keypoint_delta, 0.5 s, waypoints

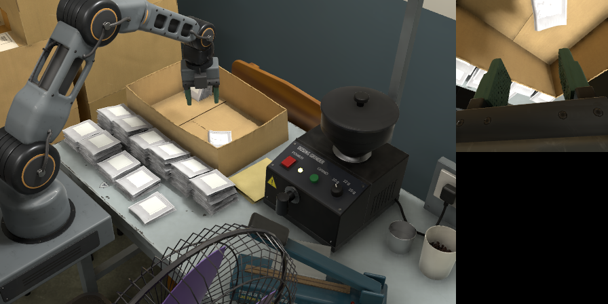R -62 886 1300, 5 100 1, 100 -5 6, 60. Camera 1060, 0 64 77, 100 -1 0

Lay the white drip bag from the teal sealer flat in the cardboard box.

done
